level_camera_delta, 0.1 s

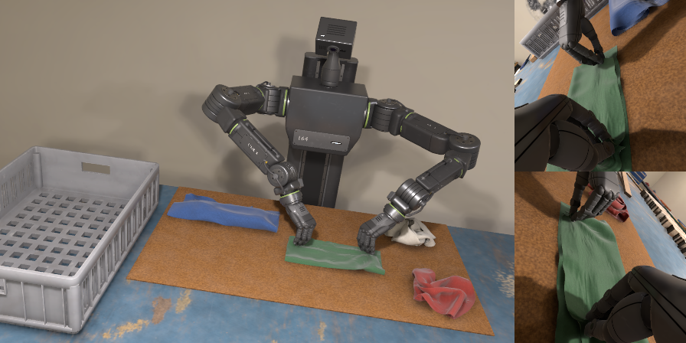R 211 790 1285, -1 100 0, 71 1 -70, 0, tips 12 32 105, 18 42 105, 3 41 107, -11 38 103, -23 40 91. L 397 789 1274, -1 100 0, 96 1 29, 0, tips 16 -39 103, 19 -50 105, 5 -39 105, -10 -38 102, -23 -40 92. Base. Camera 807, 4 41 91, 99 -10 0

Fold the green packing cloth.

R498501503500500500501t501505496i499504500m500506500r499512501l498511502 L504502501500500500500t497504499i499498499m499492500r499488502l498488501
